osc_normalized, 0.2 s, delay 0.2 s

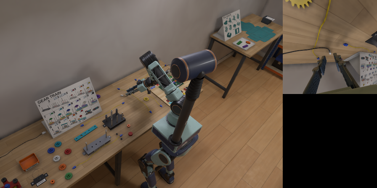R 550 -8 63, 55 49 -68, -66 76 1, 32. Base. Camera -437 882 1384, 48 -52 -71, -66 -75 9

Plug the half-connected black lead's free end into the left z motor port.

[0.046, 0.047, -0.081, 0.000, 0.000, 0.000, 0.54, 0.000, 0.000, 0.000]
